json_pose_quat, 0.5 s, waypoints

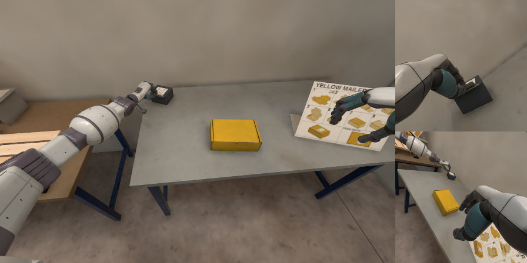R 493 -426 1156, 10 10 -99, 76 64 13, 61, tips 21 17 153, 30 98 155, 6 99 154. L 971 331 901, 67 -19 -72, -69 20 -70, 0, tips 21 -51 153, 29 -67 154, 6 -67 154. Base. Head 3 49. Camera 158 5 1497, 65 4 -76, 6 -100 0
{"right": {"position": [0.493, -0.426, 1.156], "rotation": [0.023, 0.422, 0.904, 0.063], "gripper": 0.061, "thumb": [0.021, 0.017, 0.153], "index": [0.030, 0.098, 0.155], "middle": [0.006, 0.099, 0.154]}, "left": {"position": [0.971, 0.331, 0.901], "rotation": [0.226, -0.559, 0.739, -0.301], "gripper": 0.000, "thumb": [0.021, -0.051, 0.153], "index": [0.029, -0.067, 0.154], "middle": [0.006, -0.067, 0.154]}, "base": [0.000, 0.000, 0.000], "head": [0.060, 0.859]}

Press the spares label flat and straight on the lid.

{"right": {"middle": [0.006, 0.099, 0.155]}, "left": {"position": [0.992, 0.326, 0.932], "rotation": [0.177, -0.576, 0.763, -0.235], "thumb": [0.023, -0.065, 0.148], "index": [0.029, -0.057, 0.150], "middle": [0.007, -0.061, 0.151]}}
